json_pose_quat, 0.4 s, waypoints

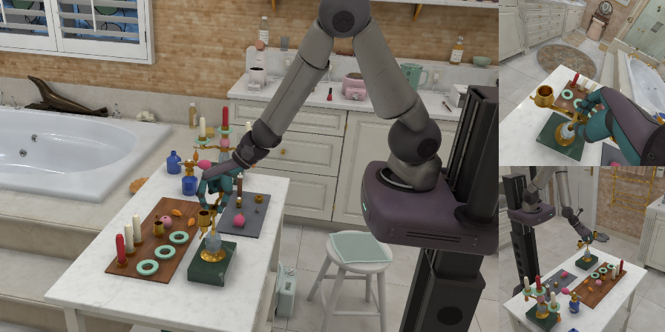R 524 44 1013, 3 25 -97, 100 -4 1, 17, tips 15 32 124, 24 63 126, 6 63 125, -10 42 56, -22 42 51. Base. Camera 311 981 1602, 12 -89 -44, -99 -15 4
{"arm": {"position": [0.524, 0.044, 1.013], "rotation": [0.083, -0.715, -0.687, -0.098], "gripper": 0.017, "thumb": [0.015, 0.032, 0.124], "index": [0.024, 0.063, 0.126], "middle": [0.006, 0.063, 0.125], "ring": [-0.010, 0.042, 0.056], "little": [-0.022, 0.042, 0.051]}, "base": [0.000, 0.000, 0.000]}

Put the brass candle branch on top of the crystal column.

{"arm": {"position": [0.524, 0.044, 1.000], "gripper": 0.002, "thumb": [0.017, 0.050, 0.118], "index": [0.023, 0.053, 0.122], "middle": [0.006, 0.054, 0.121], "ring": [-0.011, 0.042, 0.056]}}
